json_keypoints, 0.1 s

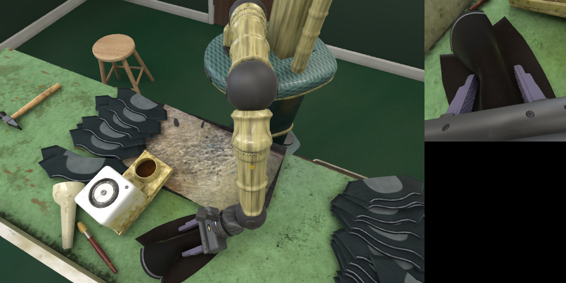R 427 483 22, 79 -10 -61, -13 -99 0, 58. Camera 406 645 758, -19 -52 -84, -94 34 0
{"arm": {"points": [333.0, 494.9, 94.7, 432.3, 521.4, 21.7, 422.1, 444.1, 21.4]}}

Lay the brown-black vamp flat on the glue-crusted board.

{"arm": {"points": [332.8, 494.8, 114.6, 431.3, 517.5, 40.6, 421.6, 446.0, 40.9]}}
